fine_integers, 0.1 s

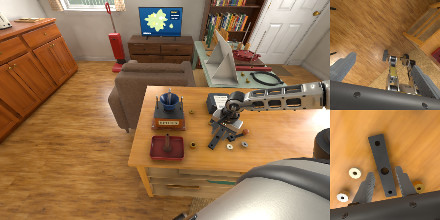R 299 -417 34, 0 0 -100, 93 38 0, 42. L 417 288 426, 0 0 -100, 0 -100 0, 110. Base. Head -27 46. Camera 112 -36 547, 63 -31 -71, -45 -89 0
29935,-41726,3398,17523,26070,-4,4188,41650,28810,42643,31394,-9,-10,11000,0,0,0,-4647,7969

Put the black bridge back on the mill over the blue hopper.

29953,-41764,1750,17518,26060,-12,4188,41675,28794,42638,31395,-9,-14,11000,-17,0,0,-4645,7968
